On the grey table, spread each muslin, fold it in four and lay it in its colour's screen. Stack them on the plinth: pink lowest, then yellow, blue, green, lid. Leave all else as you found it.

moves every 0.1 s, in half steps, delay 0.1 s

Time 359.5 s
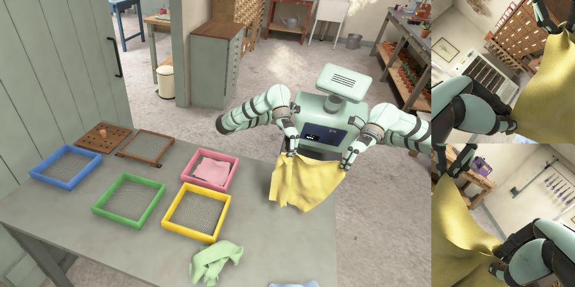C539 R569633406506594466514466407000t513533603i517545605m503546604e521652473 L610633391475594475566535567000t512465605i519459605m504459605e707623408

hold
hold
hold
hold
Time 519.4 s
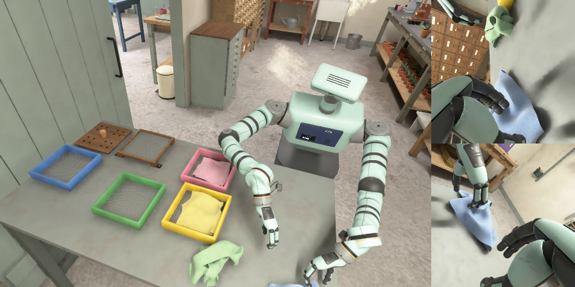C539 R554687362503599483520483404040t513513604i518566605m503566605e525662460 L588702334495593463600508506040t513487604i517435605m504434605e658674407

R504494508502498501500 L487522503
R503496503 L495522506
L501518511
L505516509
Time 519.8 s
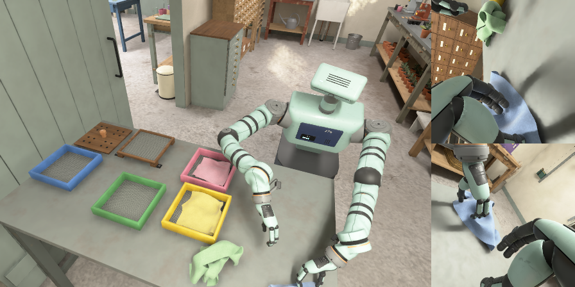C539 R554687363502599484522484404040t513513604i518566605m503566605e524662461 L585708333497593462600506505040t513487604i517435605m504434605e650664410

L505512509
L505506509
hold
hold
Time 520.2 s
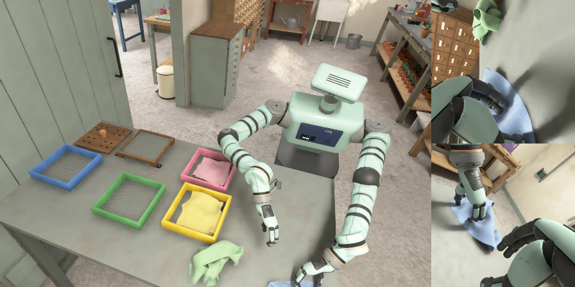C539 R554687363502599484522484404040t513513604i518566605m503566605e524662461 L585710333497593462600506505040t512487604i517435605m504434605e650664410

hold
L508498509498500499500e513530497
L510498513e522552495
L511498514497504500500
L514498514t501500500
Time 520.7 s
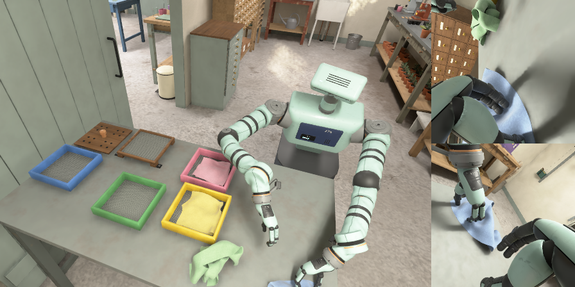C539 R554687363502599484522484404040t513513604i518566605m503566605e524662461 L585710334497592461600505505040t512487604i517435605m504434605e653672409

L513500516499502502500
L511500514
L510502510500502500500t502501500
L507502508t503501501
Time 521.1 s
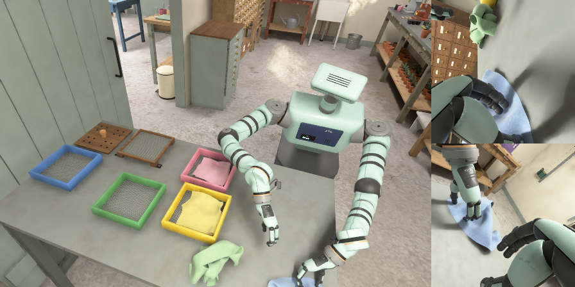C539 R554687363502599484522484404040t513513604i518566605m503566605e524662461 L587710336496592460600505503039t511486604i517435605m504434605e657678409

Lt504502501i501500500
hold
Lt505503501
Lt506503500
R503496503 L506502505
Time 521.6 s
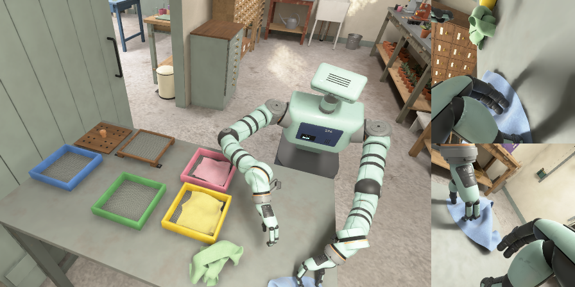C539 R554687363502599484522484404040t513513604i518566605m503566605e524662461 L587710336496592460600505502039t510486605i518434605m504434605e657679409

R502496510502500501500 L508502512503500500500t507504500
R502496520503502500500 L510502519507500501500
R503496528504502501500 L510502526510500500500
R504496534504502501500 L510502532512498502500t507503501i500500501
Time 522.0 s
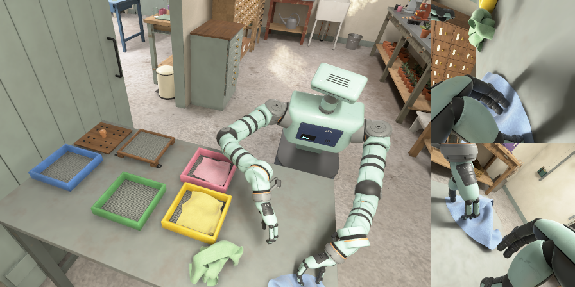C539 R554687367502599486521486403040t513513604i518566605m503566605e522661463 L588710340496593464600505502041t511488604i518434605m504434605e659682409

R502496535506502499500 L514504534513498500500
R504496537507502501500 L514504534513500500500t507501501
R504496537507502501500e487486516 L512504533514500501500i500501500
R504498534506502499500 L512506533514500501500t508500500i500501499
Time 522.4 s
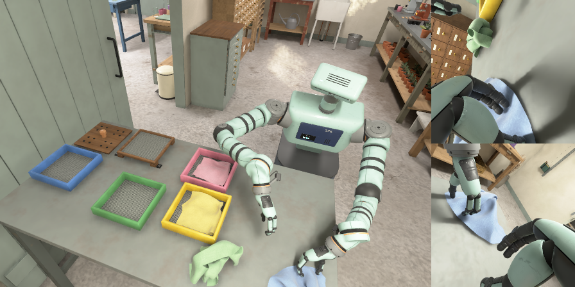C539 R554687375501599490519490402040t513513604i518566605m503566605e518659468 L590710347497596472600504503042t511488605i518434606m504434605e661687410

R503496525504502501500 L511506534514500501500
R502496517 L511506534516500503500
R501496508503500500500 L511506534517500501500
L512506536517500501500t508501500
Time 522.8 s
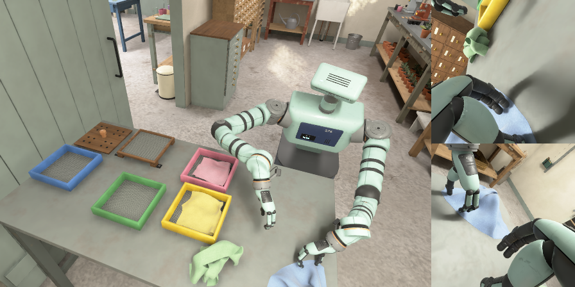C539 R554687379501600492518492402040t513513604i518566605m503566605e517658470 L592710354497598482600504503040t512487604i518435605m504434605e663691411

L512506536516498503500t508501500
L512506536516498503500
L511506534517500504500
L509506533516500503500
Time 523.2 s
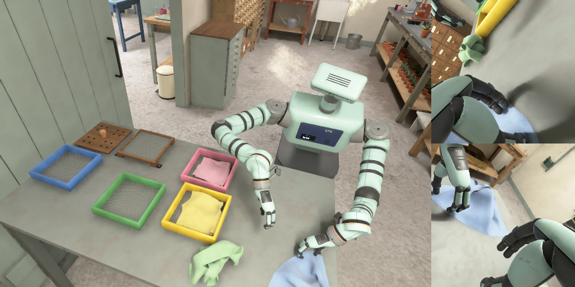C539 R554687379501600493518493402040t513513604i518566605m503566605e517658470 L594710361496600491600504504039t515486604i518435605m504434605e665694412

L509506528514500501500
L508506519t503503501
L506506512506500502500
L503506505t501503501
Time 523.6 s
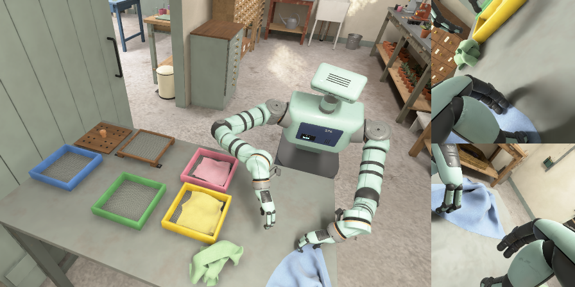C539 R554687379501600493518493402040t513513604i518566605m503566605e517658470 L595710366496600499600504505039t516486604i518435605m504434605e666697413

hold
Lt500504501
Lt499504501
hold
Lt498504500
hold
R504498498 Lt497504500
hold
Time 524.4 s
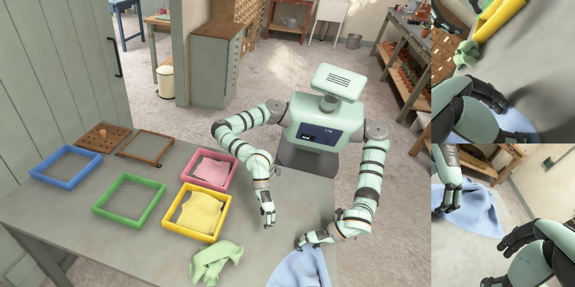C539 R554687379501600493518492402040t513513604i518566605m503566605e517658470 L595710367496600500600504505040t515486605i518435605m504434605e666697413

Lt497504500
Lt496504500
hold
Lt496504500
Lt498496500i500505500m500506499
Lt498489500i500511500m500512500
Li500511500
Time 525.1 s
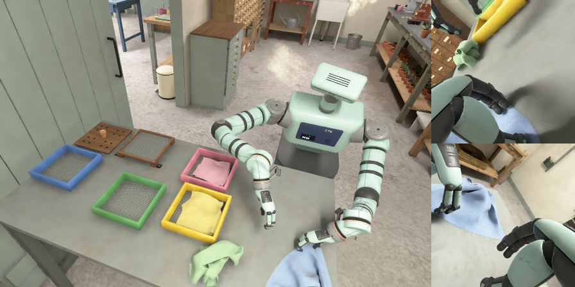C539 R554687379501600493518492402040t513513604i518566605m503566605e517658470 L595710367496600500600504505037t514486604i518437605m504437605e666697413

L503506500t499498500i500501500m500499500
Lt500492499i500503499m500501499
Lt500488497i500506498m500503498
Lt501485497i500509498m500506499
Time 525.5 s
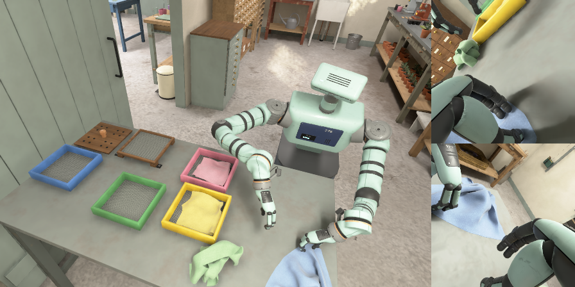C539 R554687379501600493518493402040t513513604i518566605m503566605e517658470 L595710366496600500600504505026t513480604i518443605m504441605e666697413

hold
Lm500503500
Lt500496500i500503500m500503500
Lm500503500
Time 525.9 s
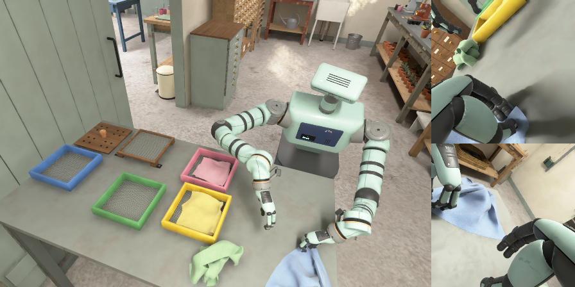C539 R554687379501600493518493402040t513513604i518566605m503566605e517658470 L595711366495600500600505505004t514467602i518451603m504448604e666697413

Lt500497499i500504499
Lt500499500i500503500m500502500
Lt499501500i500501500
Lt499503502i500500501
Lt499504502i500499501m500500501
Lt499504502i500498501
Li500499501
Lt500501500i500501500m500502500
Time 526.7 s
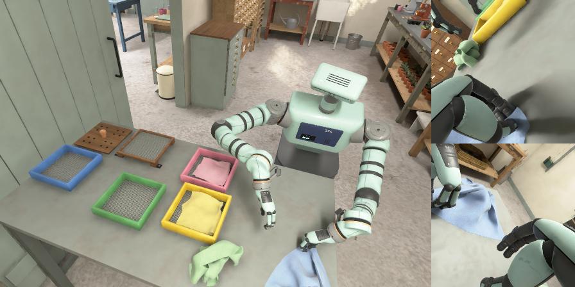C539 R554687379501600493518493402040t513513604i518566605m503566605e517658470 L595711367495600500600505505003t514467603i518452605m504451605e666697413

Lt500496499i500505499m500503499
Lt500492497i499507497m500505498
hold
Lm500503499
hold
Li500507498
hold
hold
Lt501492497
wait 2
L502500504498500499500
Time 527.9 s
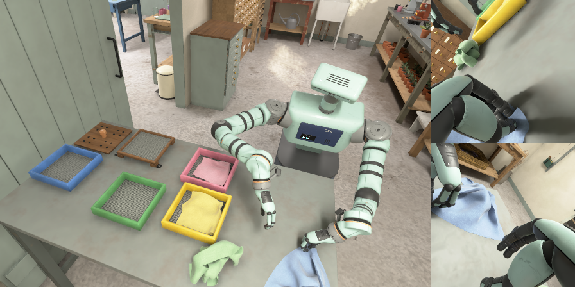C539 R554687379501600493518493402040t513513604i518566605m503566605e517658470 L595711366495600500600505505000t513466603i517454605m504454604e666697413

L504498508500500497500
L504496511501500496500
L504492514501500496500
L503490515498500496500
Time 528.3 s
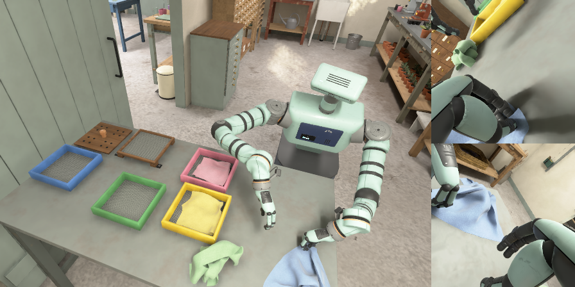C539 R554687379501600493518493402040t513513604i518566605m503566605e517658470 L595710368498600500600502505000t513466603i517454605m504454604e666698413

L504488514500500497500
L504490511500500497500
L502492510500500497500
hold
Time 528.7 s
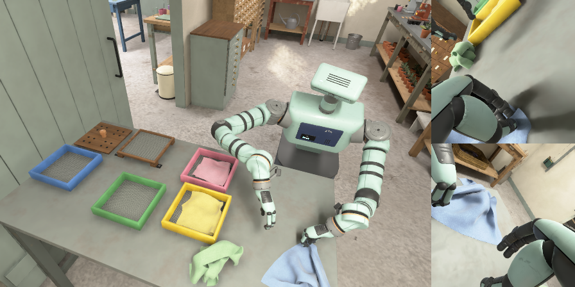C539 R554687379501600493518493402040t513513604i518566605m503566605e517658470 L596709370500600499600500505000t513466603i517454605m504454604e667698414

hold
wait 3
L504496501
hold
hold
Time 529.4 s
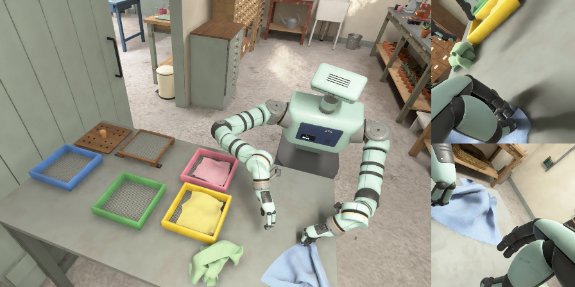C539 R554687379501600493518493402040t513513604i518566605m503566605e517658470 L596709371500600499600500505000t513466603i517454605m504454604e667698413

hold
Le509492492
Le533476475
Le550460463
Le550450463
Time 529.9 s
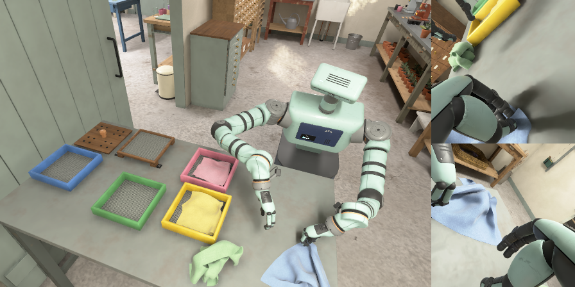C539 R554687379501600493518493402040t513513604i518566605m503566605e517658470 L596709371501600499600499505000t513466603i517454605m504454604e670696411

Le546444465
Le538440469
L502496501e531436474
Le525432479
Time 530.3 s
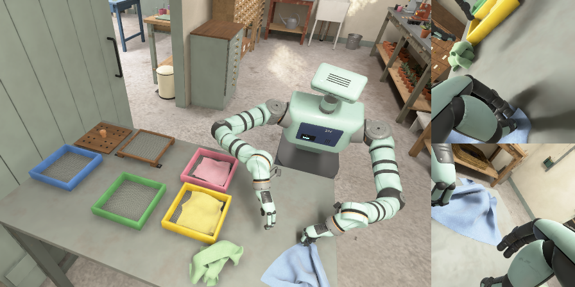C539 R554687379501600493518493402040t513513604i518566605m503566605e517658470 L596709371501600499600499505000t513466603i517454605m504454604e681684403

L503496503e518432481
Le511432486
L503496500e503450493
L503494500e497480497
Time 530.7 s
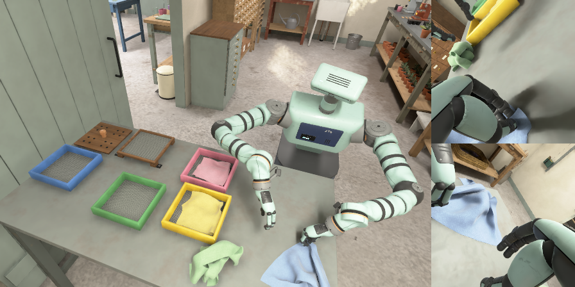C539 R554687379501600493518493402040t513513604i518566605m503566605e517658470 L596709371501600499600499505000t513466603i517454605m504454604e686669399

Le494500501
hold
hold
hold
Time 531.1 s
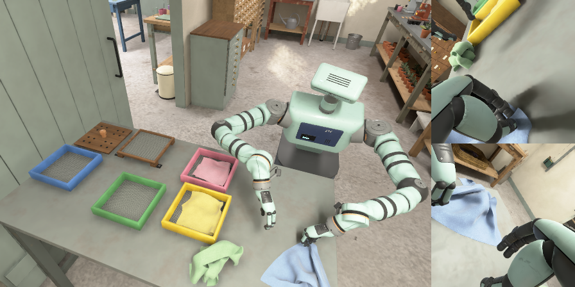C539 R554687379501600493518493402040t513513604i518566605m503566605e517658470 L596709371500600499600500505000t513466603i517454605m504454604e687665399

R500498503500496500500 L504496511
R499498504500492500500 L504496521
R499496507502490501500 L506496531500498500500
R498498509502488501500 L508496535
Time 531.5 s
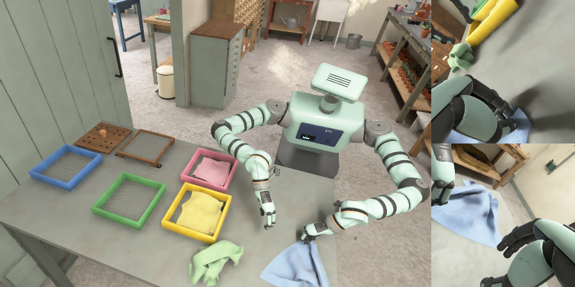C539 R554687379501600493523493403040t513513604i518566605m503566605e517658471 L597709374500600499600500506000t513466603i517454605m504454604e689665399

R497498510502486501500 L508496538502498501500
R495498509502486501500 L508496538502496501500m500503499
R497498507502486501500 L508496538
R498498509502486501500 L508496538500498500500
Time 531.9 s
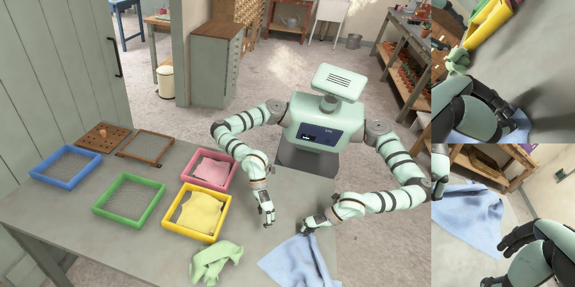C539 R553687381501600495534495406040t513513604i518566605m503566605e516659472 L598708382500600500600500508000t513466603i517454605m503454604e693664399

R498498509502486501500 L508496538501498498500t501491497i500507497
R498498509503486500500 L507496539501498498500
R498498509503486500500 L508496538500496500500
R498498509502486501500 L508496538
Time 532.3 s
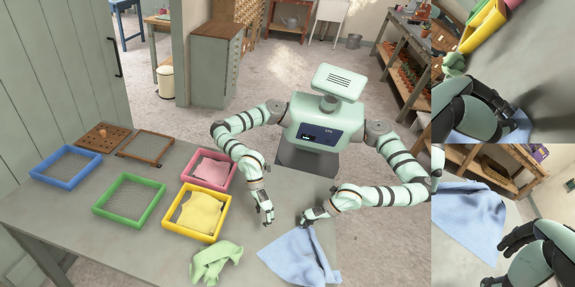C539 R552688382501600496544496410040t513513604i518566605m503566605e516660472 L600708390500600500599500510000t513466603i518454605m503454604e696663399

R495498509502486501500 L507496539502498501500
R495498509502486501500 L508496538502498501500
R498498509502486501500 L508496538500498500500
R498498509502486501500 L507496539501496498500
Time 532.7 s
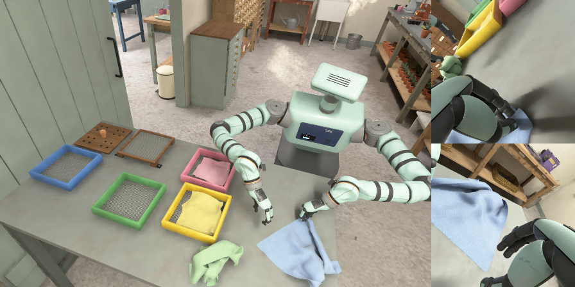C539 R551688384501600498552497415040t513513604i518566605m503565605e516660472 L601708397499600500599501512000t513466603i518454605m503454604e698662399

R497498507503486503500 L508496538
R497498507503488503500 L507496536500498500500
R499498507502490501500 L507496529
R499498507500492500500 L505496519
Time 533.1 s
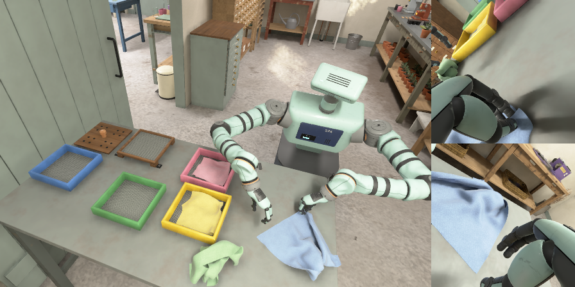C539 R550688385500600499560500420040t513513604i518566605m503566605e516661472 L602708405500600500599500514000t513466603i518454605m503454604e699661399

L501496511
hold
hold
L503498503500498500500
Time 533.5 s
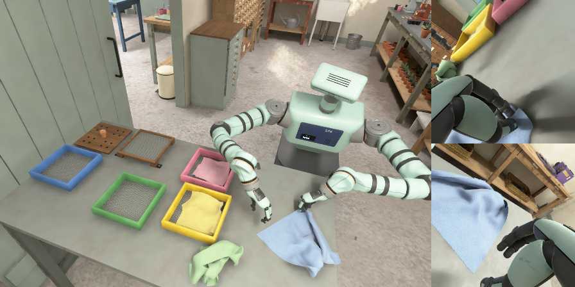C539 R550688386500600499563499422040t513513604i518566605m503566605e516661472 L603708407500600500599500514000t513466603i518454605m503454604e699661399

hold
L502496501
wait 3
R502496504
hold
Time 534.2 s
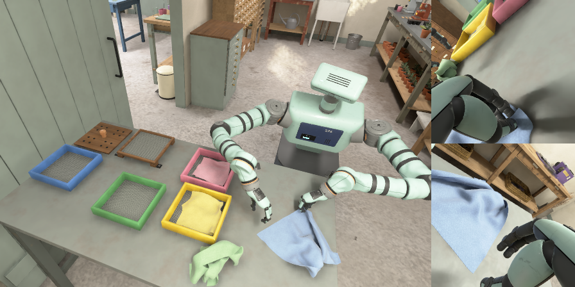C539 R550688386500600499562499422040t513513604i518566605m503566605e516661472 L603708407500600500599500515000t513466603i518454605m503454604e699661399

R500496503
hold
hold
R511508493t500501500i500499500m500499500
R518522484
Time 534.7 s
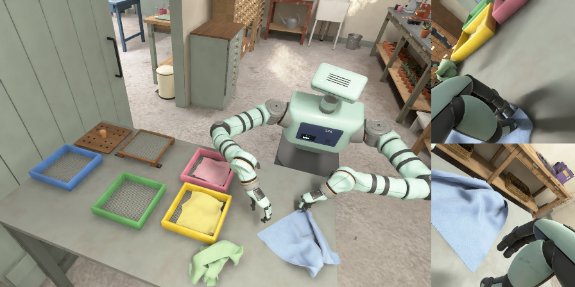C539 R550688386500600499562499422040t513513604i518566605m503566605e516661472 L603708407500600500599500515000t513466603i518454605m503454604e699661399

R527536476
R532546470
R534548468500500500500
R531546471
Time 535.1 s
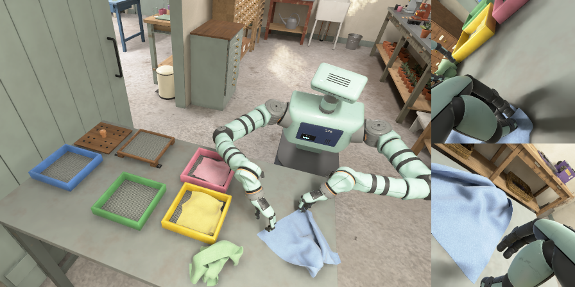C539 R555696380500600500563500422038t513514604i518565605m503565605e520665467 L603708407500600500599500515000t513466603i518454605m503454604e699661399

R522542482
R509534495
R503524503
R500516503
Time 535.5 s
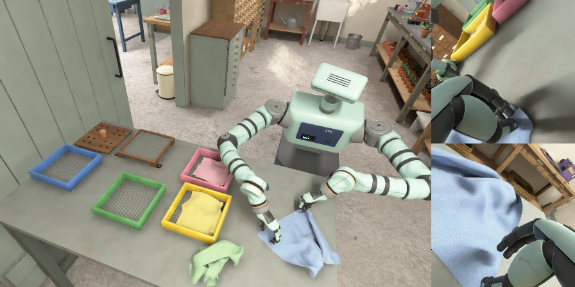C539 R559706376500600500563500422038t513514604i518565605m503565605e524671463 L603708407500600500599500515000t513466603i518454605m503454604e699661399

hold
hold
hold
R502500504
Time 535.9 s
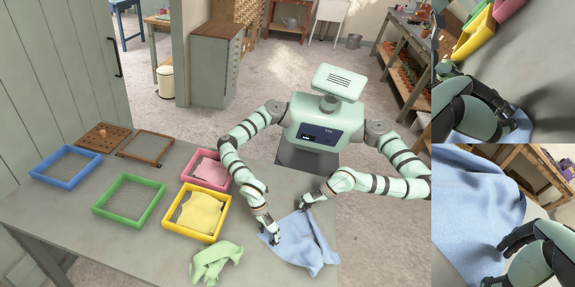C539 R559709376500600500563500422038t513514604i518565605m503565605e524672463 L603708407500600500599500515000t513466603i518454605m503454604e699661399

R502502504
R500504503498500499500
R500506503
R502504501
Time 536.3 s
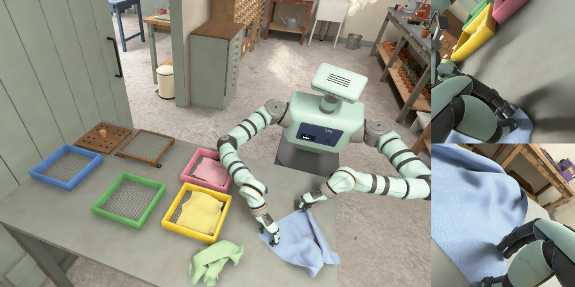C539 R559710376501600499563499422038t513514604i518565605m503565605e524673464 L603708407500600500599500515000t513466603i518454605m503454604e699661399

R502502501
hold
L502498501
hold
hold
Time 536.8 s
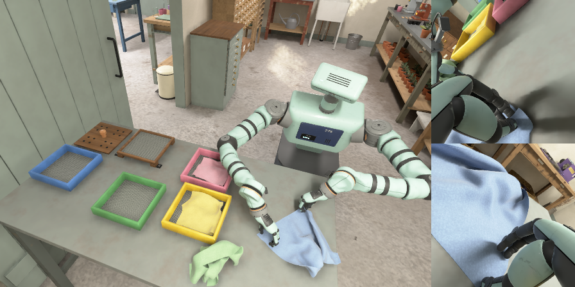C539 R559711376501600499562499422038t513514604i518565605m503565605e524673464 L603708407500600500599500515000t513466603i518454605m503454604e699661399

hold
Rt500502500i500498500m500498500
R502502501t500508500i500492500m500492500
Rt500506500i500493500m500494500
Ri500497500m500499500
R502504501t501512498i500495499m500498499
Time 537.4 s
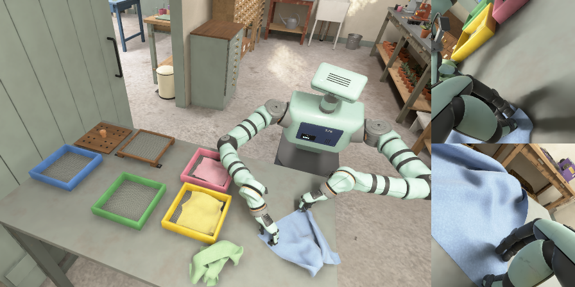C539 R559711376501600499562499422028t512518604i518559605m503559605e524673463 L603708407500600500599500515000t513466603i518454605m503454604e699661399

Rt501515497i500493498m500497499
hold
Rt501509498i500495499m500496500
Rt501505499i500496500m500497500
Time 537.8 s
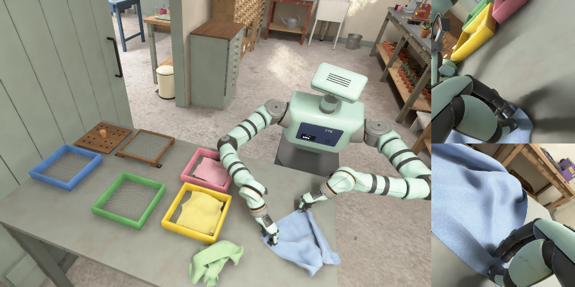C539 R559711376501600499563499422010t513532602i518552603m503556604e524674463 L603708407500600500599500515000t513466603i518454605m503454604e699661399

Rm500497500
Rt500503499i500497499m500497500
Rt500503499i500497499m500497500
hold
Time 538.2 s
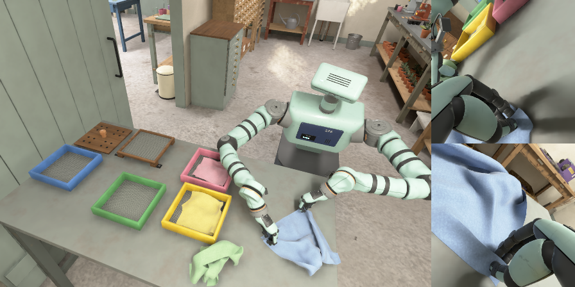C539 R559711376501600499562499422003t514535601i518549603m503552603e524674464 L603708407500600500599500515000t513466603i518454605m503454604e699661399

Rt500503500i500498500m500498500
Rt500502500
Rt500503500
Rt500504499i500497499m500498500
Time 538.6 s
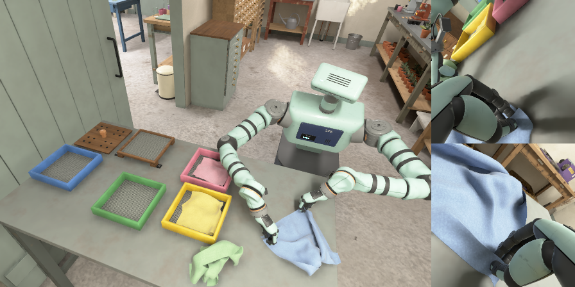C539 R559711376501600499563499422002t514535601i518548603m503551603e524674464 L603708407500600500599500515000t513466603i518454605m503454604e699661399

hold
Ri499496499
Rm500498500
hold
Rt500504499i500496499m500498500
hold
Rt500505498m500497500
Ri500496499
Ri500495499
Rt500506498
hold
R500494503m500497499 L502494501
R500486503503502500500t500507498i500495498 L502488501500502500500
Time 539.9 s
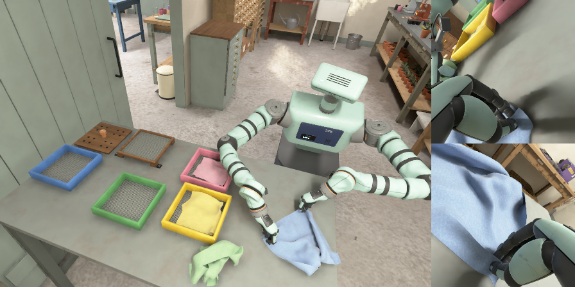C539 R559711376501600499563499422000t514535602i518547604m503549604e524674464 L603708407500600500599500515000t513466603i518454605m503454604e699661399

R502476504 L500484500
R502468504502502501500 L502480501500502500500
R501464506500504503500i499494498m500499500 L503476500500502500500
R498462506499506502500t500506498 L503474497497504500500
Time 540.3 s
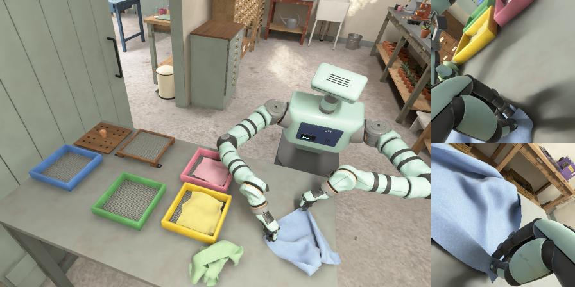C539 R559706376500600500561500421000t514536602i518547604m503546603e524671463 L603704406500600500599500513000t513466603i518454605m503454604e699659399

R497460510498512499500 L506466489496508502500
R494454513497516500500t501507498m500499500 L509456482496510502500
R493450515496518502500i500493498 L512452479494512501500
R495452516497520500500t501507497 L511452480494512501500
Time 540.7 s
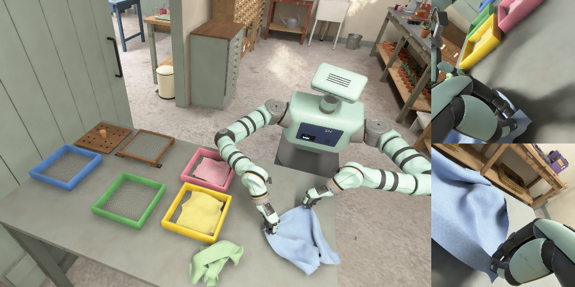C539 R558696379499600498552498414000t513536603i517548605m503546604e520665466 L604695402499600497600501506000t513466603i518454605m503454604e701654399

R493452515497520500500t501508497m500498500 L510452478493512502500
R493452515497518500500i500492497 L510452478493512502500
R493452515497518500500 L510452478494512501500
R494450513494520501500 L512452479494512501500
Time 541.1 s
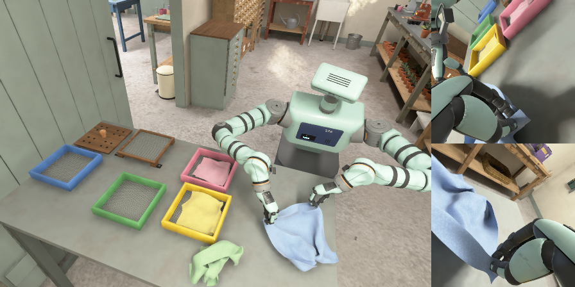C539 R556687381499600496540497408000t514536603i518547605m503545604e518660469 L606686397497600493600502498000t514466603i518454605m503454604e703651400

R497452513494520501500 L509452479493512502500
R499452514494518501500 L506454477492510501500
R501452514494518501500 L505454475492510501500
R501452511493520499500 L503454477492510501500
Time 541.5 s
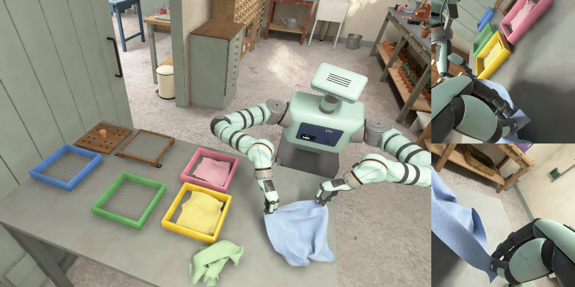C539 R555676384497600491524492403000t514536603i518547605m503545604e516652473 L608675391495599487599503488000t514466603i518454605m503454604e703647400

R501454511493520499500 L505452478489510501500
R503452513493520499500 L506452477489508501500
R504452514492520501500 L505452475492508501500
R503452513492520501500 L503452477492510501500e489482501
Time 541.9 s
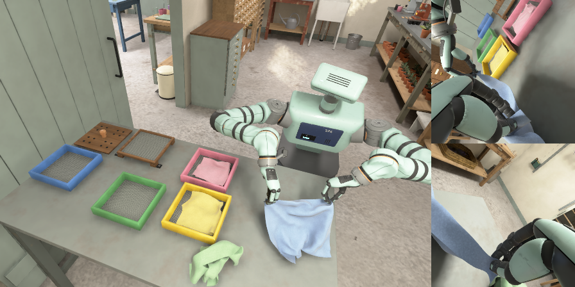C539 R555667386496599486511487401000t514536603i518547605m503545604e515648474 L608667386494598481598503481000t514466603i518454605m503454604e703644401

R501452511493518499500e504472501 L505454475489510501500
R501452511493518499500e506468502 L505454475489508501500
R504452511492518501500 L504452480490508502500
R505454509492514501500 L504454483490506502500
